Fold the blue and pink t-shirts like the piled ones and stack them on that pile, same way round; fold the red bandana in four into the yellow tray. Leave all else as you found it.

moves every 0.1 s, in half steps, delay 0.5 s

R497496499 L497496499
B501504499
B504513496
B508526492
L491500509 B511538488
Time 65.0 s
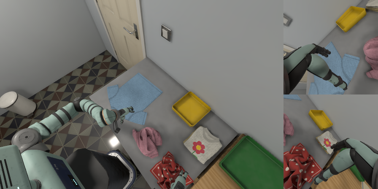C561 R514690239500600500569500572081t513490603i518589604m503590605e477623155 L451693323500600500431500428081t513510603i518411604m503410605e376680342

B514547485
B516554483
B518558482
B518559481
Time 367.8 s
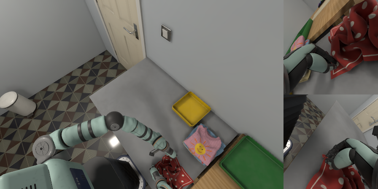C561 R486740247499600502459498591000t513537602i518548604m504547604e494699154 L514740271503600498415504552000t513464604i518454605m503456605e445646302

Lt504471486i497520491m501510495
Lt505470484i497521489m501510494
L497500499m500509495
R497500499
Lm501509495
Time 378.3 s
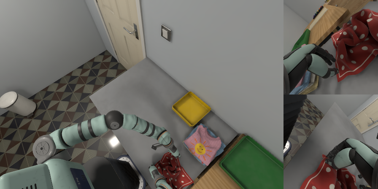C561 R485734249499600502459498591000t512537603i515548605m504546604e497697156 L518733272504600496428505569020t511477604i519444607m503445605e444646304

L497520499
L497522499
L497522499
L497512499
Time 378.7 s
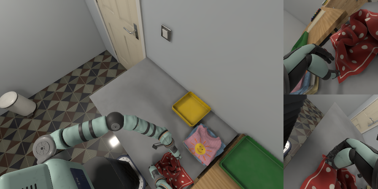C561 R485734249499600502459498591000t512537603i515548605m504546604e497697156 L519734272504600497431505572033t513483604i518438606m503438606e444649302

L497502499
hold
hold
Li500501500m500501500
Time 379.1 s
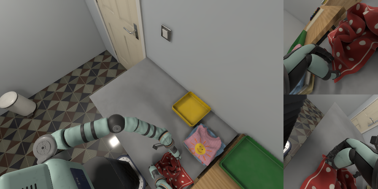C561 R485734249499600502459498591000t512537603i515548605m504546604e497697156 L519739272504600497431505572033t513484604i518438606m503438606e445653301

Lt500495499i500504499m500502499
Lt501491499i500507499m500504499
Lt501490499
Li500504499
Lt501492499i500505499m500503499
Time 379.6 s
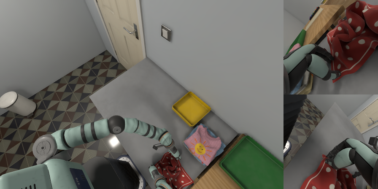C561 R485734249499600502459498591000t512537603i515548605m504546604e497697156 L519740272503600497431505572034t513484604i518438606m503438606e445655300

Lt500496500i500503500m500503500
Lt500496499i500504499m500504499
Lt500498500i500502500m500503500
Lt500497500i500503500m500503500
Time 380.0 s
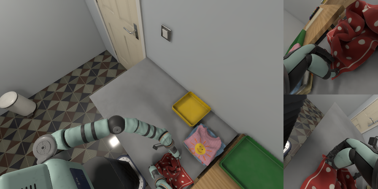C561 R485734249499600502459498591000t512537603i515548605m504546604e497697156 L519740272503600497431505572020t513475603i518445604m503442605e445655300

L497498499t500499500i500501500
Lt500495499i500504499m500503500
Lt500497499
L497498499t500494498i500505499m500503499
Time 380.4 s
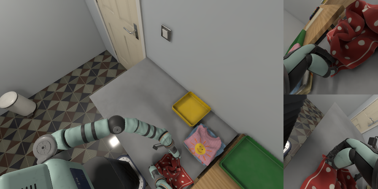C561 R485734249499600502459498591000t512537603i515548605m504546604e497697156 L519740272504600497431505572011t514470602i517448604m503445604e445655301

Lm500503500
Lt501491497i500506498m500504499
L497496499t501491497i499506498
Lt502487494i499510496m500505498
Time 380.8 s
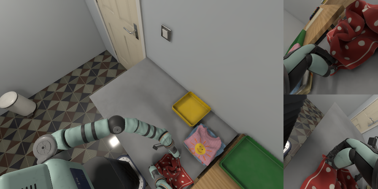C561 R485734249499600502459498591000t512537603i515548605m504546604e497697156 L519740272504600497431505572005t514467602i518451603m503448604e445655301

Lt501488495
Lt502485493i500512495m500505498
Lt502484493i500513495
Lt502483492i499514494m501504499
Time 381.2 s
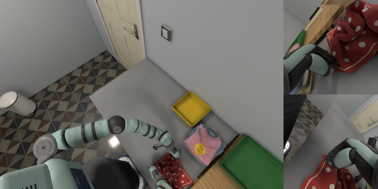C561 R485734249499600502459498591000t512537603i515548605m504546604e497697156 L519740271504600497431505572000t514464601i517453603m503452603e445655300

Lt502482491i498515494m501504499
L497498499t502481491
Li501516493m500504499
Li502516493m500504499
Lt502481490i500516492m500505498
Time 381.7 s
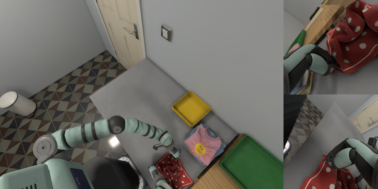C561 R485734249499600502459498591000t512537603i515548605m504546604e497697156 L519740271504600497431505572000t514463602i519453604m503455602e445655300

Li497511495m500506498
Lt503485492
Lt504485492i499512494
Li502515492m502506497
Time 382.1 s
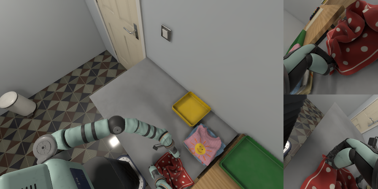C561 R485734249499600502459498591000t512537603i515548605m504546604e497697156 L519740271504600497431505572000t514460601i519457603m504456603e445655300

R498496501 L497496502i501516492
R498494501 L497490502m501507497
R497492499 L496486500
R496492500 L496482500500498500500
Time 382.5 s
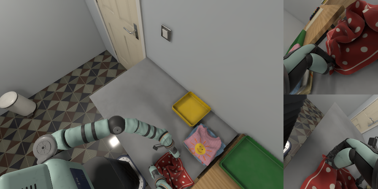C561 R485734249499600502459498591000t512537603i515548605m504546604e497697156 L519740271504600497431505572000t511458600i515456604m502456603e445655300

R497490502 L495478503t504484492
R497488502 L493476504500496500500
R495486503 L494474506500494500500
R494484506 L493472508498494501500t504484491m501508497
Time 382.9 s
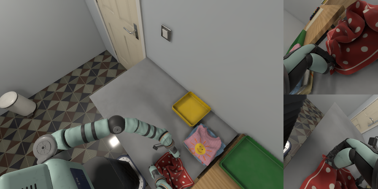C561 R485734249499600502459498591000t512537603i515548605m504546604e497697156 L519739272504600497431505572000t512458600i518458604m503455604e445654301

R493480508 L492470511498492501500
R493480508 L491470512500492500500m502508496
R493480508 L490472515500494500500m502508496
R494480510 L490474515500494500500
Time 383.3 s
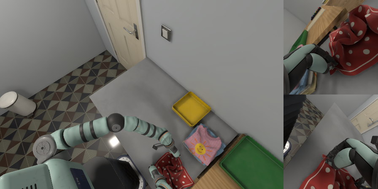C561 R485732249499600502459498591000t512537603i515548605m504546604e498696156 L519735272504600497429505570000t511458601i518460603m502456604e444648303

R494480510 L491476512
R493482508 L491478509500496500500
L495486507
R497494502
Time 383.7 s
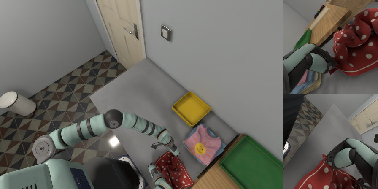C561 R484728251499600502459498591000t512537603i515548605m504546604e500695158 L518729275504600497425505566000t512458601i518460603m503456604e443642305

hold
hold
R496490505 L495490507
R493482508 L494482515500498500500
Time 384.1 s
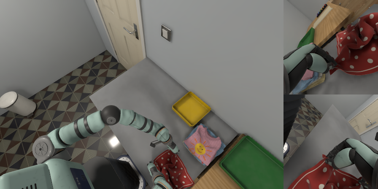C561 R483725253499600502459498591000t512537603i515548605m504546604e501694160 L517725277504600497423505564000t512458601i518460603m503456605e442637307

R491478512 L492478518
R491476512500498500500 L491478521500498500500
R492474514 L491476521500498500500
R492474514 L492474523500496500500t504484491
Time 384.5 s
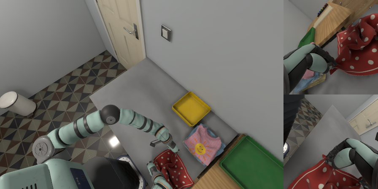C561 R483725253499600502459498591000t512537603i515548605m504546604e501694161 L517725277504600497423505564000t512458601i518460603m503456605e442637307

R490472515 L491472525
R489470517500498500500 L490470528500498500500
R488470520e510494531 L490470528500496500500
R488470520 L490470528
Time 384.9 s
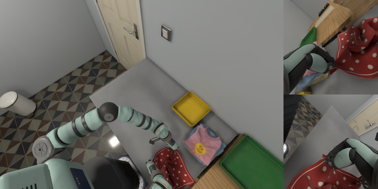C561 R482720255499600502458498591000t512537603i515548605m504546604e504691165 L516721282504600497422505562000t512458601i518460603m503456605e440633310

R487468521500498500500 L490470531500496500500
R488466523 L489468534
R488466523 L487466535500496500500
R487466526500498500500 L488466536500496500500
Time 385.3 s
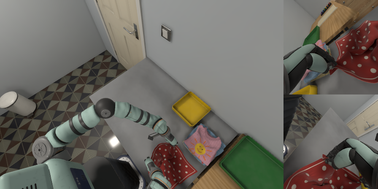C561 R480715259499600502457498590000t512537603i515548605m504546604e507689170 L514715287504600497421505561000t512458601i518460603m503456605e437628313

R485466527 L487468539500496500500
R484466529500496500500 L487468539500496500500
R485468531 L488468541500496500500
R486468533502498499500 L490468544500496500500
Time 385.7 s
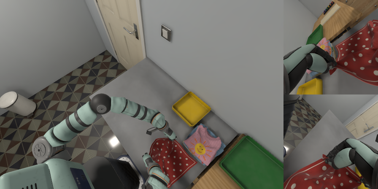C561 R478709263499600502456498590000t512537603i515548605m504546604e509687176 L513710293504600497419505559000t512458601i518460603m503456604e435624316

R487468535502496499500 L489470547
R487468535e499486548 L489470547500496500500
R485468536500498500500e497486548 L490470549
R484468537500496500500 L490470549500496500500
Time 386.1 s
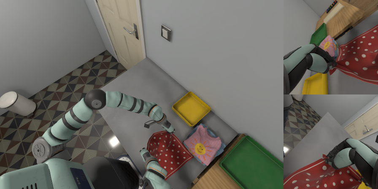C561 R476702269499600501455498589000t512537603i515548605m504546604e512682184 L511703302504600497417505556000t512457601i518460603m503456604e430620319

R484468537 L488470548502496499500
R483468535502498499500 L487472546502496499500e480506522
R483468532502496499500 L485470543500496500500
R482470529 L484470541500496500500
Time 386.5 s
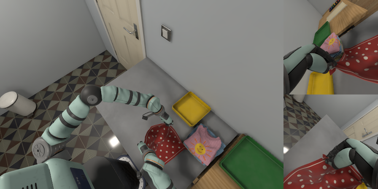C561 R473695278499600501452498588000t512537603i515548605m504546604e513677197 L509696313504600497416505553000t512457601i518460603m503456604e426617323

R478468526501498502500 L485468538500496500500e482502517
R479468523501498502500 L483470535500496500500
R478468522 L478470530
R476470518 L478468526500498500500
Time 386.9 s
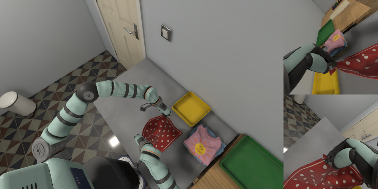C561 R470689286500600501450498587000t512537603i515548605m504546604e512672207 L507691324505600498414505551000t512457601i518460603m503456604e421616328

R477470517 L478468526e480498513
R479470516 L479468523e480500513
R477470517 L478468522e484496509
R479472516 L479468521e487494505
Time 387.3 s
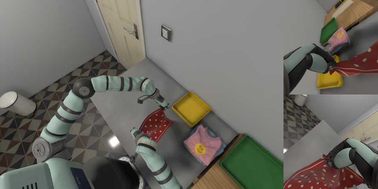C561 R466682292499600501448498586000t512537603i515548605m504546604e511667214 L504684333505600497413506548000t512457601i518460603m503456604e416614331

R480472513 L480468518e489494504
R481474511 L481470515e488498507
R483474510 L481470515e483504511
R483476510 L483472514
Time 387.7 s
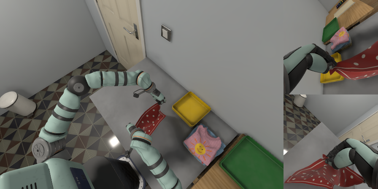C561 R462677296499600502448498586000t512537603i515548605m504546604e509663219 L500679338505600497412506548000t512457601i518460603m503456604e412613333

R484478509 L484474513
R486480508 L484474513
R485480506 L485476510
R487482505 L488480507
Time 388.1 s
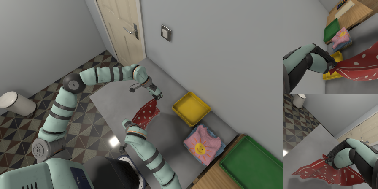C561 R458671300499600502448498586000t512537603i515548605m504546604e507658224 L496673343505600497412506548000t512457601i518460603m503456604e408611335

R494488501 L492488502
L496494497
hold
hold
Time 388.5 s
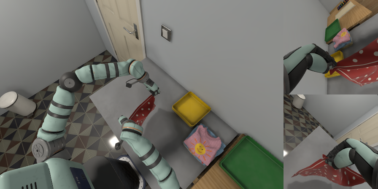C561 R454667303499600502448498586000t512537603i515548605m504546604e505653229 L492667347505600497412506548000t512457601i518460603m503456604e404609336

hold
hold
R498498497499498498500 L500496496
R499498494 L501496493
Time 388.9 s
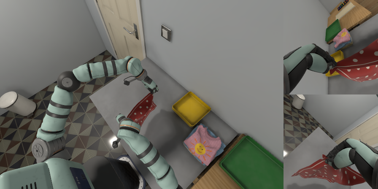C561 R453665304499600502448498586000t512537603i515548605m504546604e504652229 L491665348505600497412506548000t512457601i518460603m503456604e403609336

R501496493
hold
hold
hold
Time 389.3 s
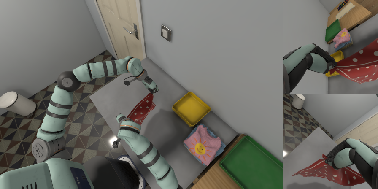C561 R453665304499600502448498586000t512537603i515548605m504546604e504652229 L491665348505600497412506548000t512457601i518460603m503456604e403609336

hold
hold
hold
hold
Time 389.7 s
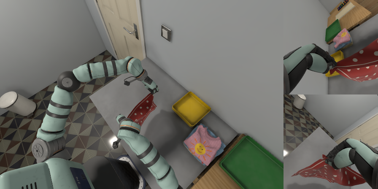C561 R453665303499600501448499585000t512537603i515548605m504546604e504651229 L491665348505600497412506548000t512457601i518460603m503456604e403609336

hold
hold
hold
hold
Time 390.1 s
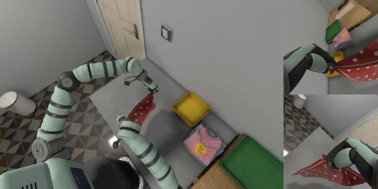C561 R453665303499600501448499585000t512537603i515548605m504546604e504651229 L491665348505600497412506548000t512457601i518460603m503456604e403609336

hold
hold
hold
hold
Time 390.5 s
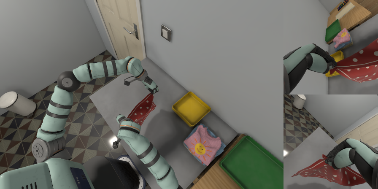C561 R453665303499600501448499585000t512537603i515548605m504546604e504651229 L491665348505600497412506548000t512457601i518460603m503456604e403609336

hold
R487498505 L490496506
R476498511 L481496515500498500500
R471498514e480506522 L477498520
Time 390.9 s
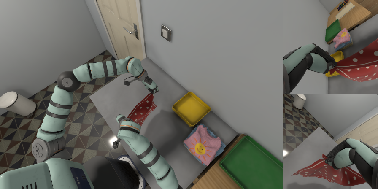C561 R453665303499600501448499585000t512537603i515548605m504546604e504651229 L491665348505600497412506548000t512457601i518460603m503456604e403609336

R471498514500498500500 L477498520500498500500
R473500513 L478498519
R476500511503498501500 L482498517
R480500509503498501500 L486496517503498501500e494514510
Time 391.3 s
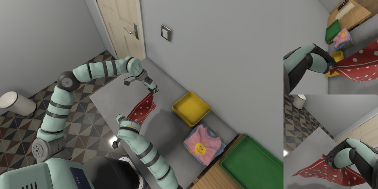C561 R451665304499600501448499585000t512537603i515548605m504546604e503651231 L490665349505600497412505548000t512457601i518460603m503456604e401609337

R483502507 L488496516
R485504506500498500500 L490498515500498500500
R485506506 L492500514500498500500
R489514504 L496510514500498500500
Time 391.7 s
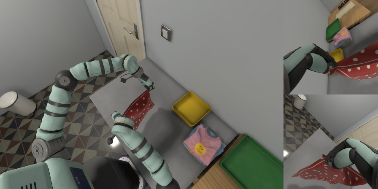C561 R445666308499600501447499585000t512537603i515548605m504546604e499651235 L485665354505600497412506547000t512457601i518460603m503456604e398609339

R493522504 L500518512
R497522499 L503518505
R502520495 L508516498
R509516488 L514512488
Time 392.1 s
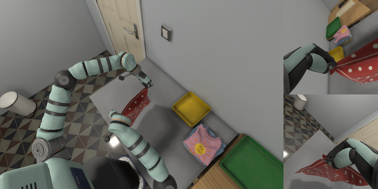C561 R442667310499600501446498584000t512537603i515548605m504546604e497652237 L483665358505600498411505546000t512457601i518460603m503456604e397611340

R516512480 L519510480
R522510474 L525510475
R528508473 L528508473
R530508472 L528508473
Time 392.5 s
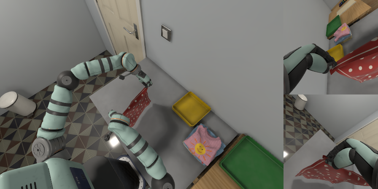C561 R441672312499600501445498584000t512537603i515548605m503546604e496656238 L483670361505600497411505545000t512457601i518460603m503456605e399614341

R527510471500498500500 L527510471
R527510474 L527510474
R525510475 L523510476
R523512476e512520477 L523510476
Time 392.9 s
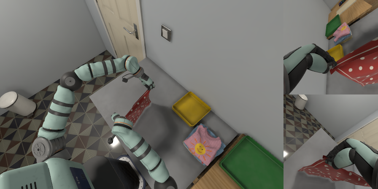C561 R445675308499600502445498584000t512537603i515548605m503546604e500659233 L488673357504600497411505545000t512457601i518460603m503456605e403616340

R523512476e511522475 L523510476
R523510476e513518474 L523512476
R523512476 L525510475
R524512477 L524512477
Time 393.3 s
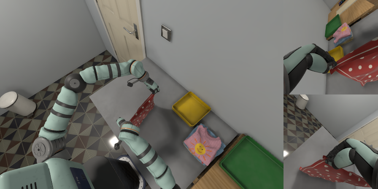C561 R451678302499600502445498583000t512537603i515548605m503546604e504662227 L494676352504600497411505545000t512457601i518460603m503456605e407617338

R524512477 L522512478
R521514477 L521514477
R521514477 L521514477501500497500
R522514478 L522514478500500496500
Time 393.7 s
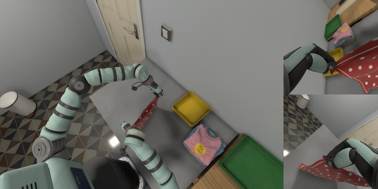C561 R456681298499600502445498583000t512537603i515548605m503546604e507666221 L500679347504600497411505545000t512457601i518460603m503456605e412619336

R519514480 L519514480498500497500
R511508487 L511508487498500497500
hold
hold
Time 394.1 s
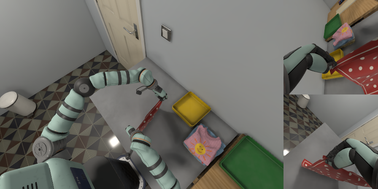C561 R462685293499600502445498583000t512537603i515548605m503546604e510669214 L505683343505600497411505545000t512457601i518460603m503456605e416622334

hold
hold
hold
hold
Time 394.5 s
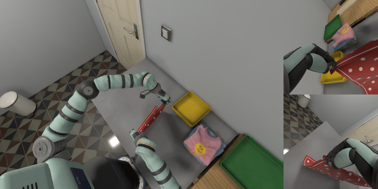C561 R466688290499600502445498583000t512537603i515548605m503546604e511671211 L509685339507600496411508545000t512457601i518460603m503456605e418624334

hold
R506506490 L506506490
R515514482 L515514482499500498500
R521518479 L521518479500500496500
R521518479 L521518479500500496500
R519518480 L519518480498500497500
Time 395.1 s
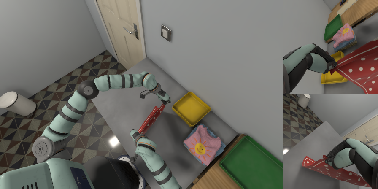C561 R466688290499600502445498583000t512537603i515548605m503546604e511671211 L509685340507600496411508545000t512457601i518460603m503456605e418624334

R517518481e498522476 L515518482498500497500
R517518481 L514518483498500497500
R515518482 L515516485500498496500
R514518483 L515518485500498496500
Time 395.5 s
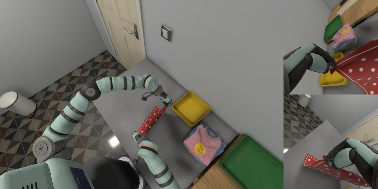C561 R469691287499600502445498583000t512537603i515548605m503546604e512674205 L512689336509600496411510545000t512457601i518460603m503456605e422628332

R515518485 L514518483498500497500
R515516485 L513518486498500497500
R515516485 L511518487500500496500
R513516486 L511516487500500496500
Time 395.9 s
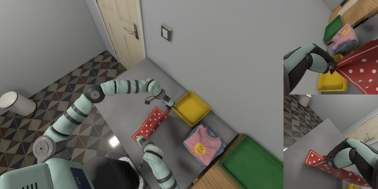C561 R473695284499600502445498583000t512537603i515548605m503546604e512677201 L516693333511599494411512545000t512457601i518460603m503456605e424631331

R511518487 L511518487498500497500
R511518487 L509518488498500497500
R511516487 L509516488500500496500
R509516488 L509516488500500496500
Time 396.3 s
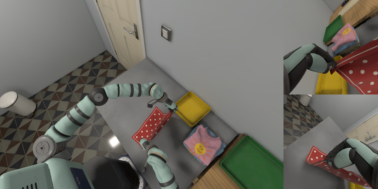C561 R477700280499600502445498583000t512537603i515548605m503546604e511681195 L520699330513599493411515544000t512457601i518460603m503456605e427636329

R509516488 L508516489498500497500
R509514488 L507516492
R508514489 L507514492499500498500
L503506494
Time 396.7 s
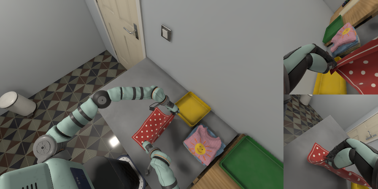C561 R480705278499600502445498583000t512537603i515548605m503546604e511683191 L523703327516598492412518544000t512457601i518460603m503456605e429641328

R499500498
hold
hold
hold
